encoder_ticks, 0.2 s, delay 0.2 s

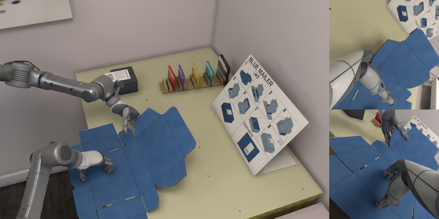R joints 21 13 -58 107 -4 -82 53, 515 23 19, -1 0 -100, 97 24 -1, 77, tips 11 4 134, 24 98 136, 7 96 135, -11 98 131. L joints 35 37 -41 90 64 -46 101, 707 99 99, 2 -96 -29, -67 -23 70, 104, tips 9 10 133, 25 -112 135, 6 -113 135, -11 -113 131. Torso joints 796. Base. Camera 534 -736 1074, 23 67 -71, 95 -32 1
2291,2198,1393,3264,2006,1110,2646,77,11,4,134,24,98,136,7,96,135,-11,98,131,2442,2465,1582,3074,2782,1522,3197,104,9,10,133,25,-112,135,6,-113,135,-11,-113,131,796,0,0,2048

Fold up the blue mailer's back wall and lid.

2292,2197,1398,3248,2028,1108,2643,82,11,4,134,25,98,136,5,106,138,-11,99,131,2365,2485,1578,3177,2627,1617,3134,104,9,10,133,24,-108,136,6,-112,135,-11,-113,131,795,0,0,2048
